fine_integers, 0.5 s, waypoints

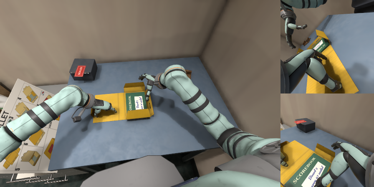R 461 -154 883, -5 50 -87, 99 -10 -11, 81, tips 12 -31 89, 18 109 90, 3 110 91. L 435 35 791, 0 -1 -100, 4 100 -1, 55, tips 15 7 102, 13 -84 105, 5 -37 63. Base. Head -17 50. Camera 113 -24 1391, 54 -19 -82, -29 -96 3
46138,-15374,88256,-20151,-17726,-4187,8060,1250,-3063,8918,1766,10923,9013,333,11001,9139,43499,3487,79126,-568,-31390,175,5501,1547,729,10207,1337,-8384,10510,507,-3679,6277,0,0,0,-2957,8754

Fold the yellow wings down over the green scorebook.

42159,-9383,84498,-22550,-18588,-6112,8060,1255,-3044,8962,1760,10888,9018,336,10962,9149,43447,3752,78584,-531,-31384,-46,4030,1686,631,10226,1370,-7433,10667,508,-3689,6277,-3,-2,-1,-2938,8741
